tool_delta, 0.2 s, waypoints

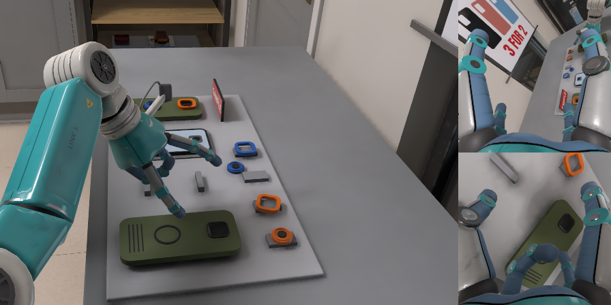R -56 437 564, 51 85 11, 21 0 -98, 111, tips 0 -63 123, 73 0 123, 0 61 123, 17 0 79. L -228 117 1041, 64 7 -77, -77 -4 -64, 126, tips 0 73 123, 73 0 123, 0 -73 123, -73 0 123. Base. Camera 511, 4 55 83, 100 -6 0

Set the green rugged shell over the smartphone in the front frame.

R499542499500502500501t500500500i499500500m500499500r500500500 L500500500500500500500 B500500500
